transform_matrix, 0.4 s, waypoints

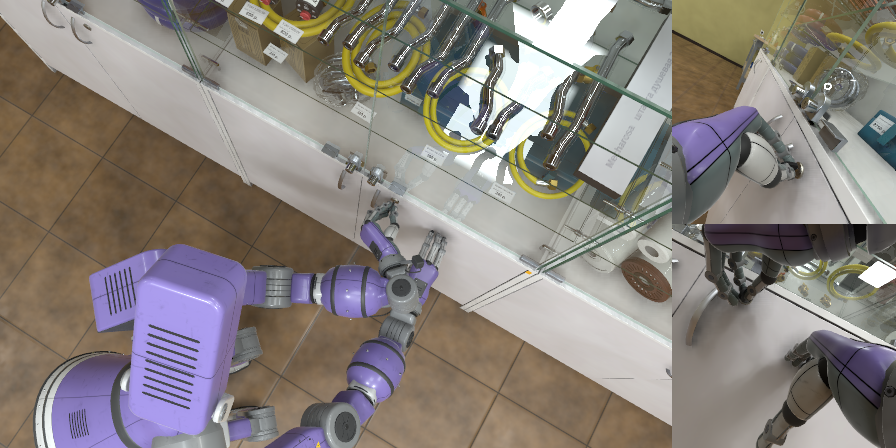R 640 202 204, 41 63 -65, 50 44 74, 96, tips 15 -12 123, 21 106 124, 4 106 125, -12 106 121. L 574 305 311, 56 71 -42, 77 -63 -3, 0, tips 14 -37 124, 21 -50 124, 1 -52 125, -13 -48 121. Camera 360 -31 1678, 6 23 -97, 97 -25 0
right matrix: -0.760 0.501 0.414 0.640 0.636 0.440 0.634 0.202 0.136 0.745 -0.653 0.204; gripper: 0.096; thumb: 0.015 -0.012 0.123; index: 0.021 0.106 0.124; middle: 0.004 0.106 0.125; ring: -0.012 0.106 0.121
left matrix: 0.288 0.773 0.565 0.574 0.309 -0.633 0.710 0.305 0.907 -0.030 -0.421 0.311; gripper: 0.000; thumb: 0.014 -0.037 0.124; index: 0.021 -0.050 0.124; middle: 0.001 -0.052 0.125; ring: -0.013 -0.048 0.121

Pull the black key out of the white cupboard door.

right matrix: -0.763 0.509 0.398 0.641 0.631 0.453 0.630 0.206 0.140 0.732 -0.667 0.205; middle: 0.002 0.123 0.122
left matrix: 0.286 0.778 0.559 0.570 0.311 -0.627 0.714 0.312 0.906 -0.031 -0.421 0.309; thumb: 0.018 -0.075 0.103; index: 0.019 -0.030 0.113; middle: 0.005 -0.038 0.116; ring: -0.013 -0.049 0.121
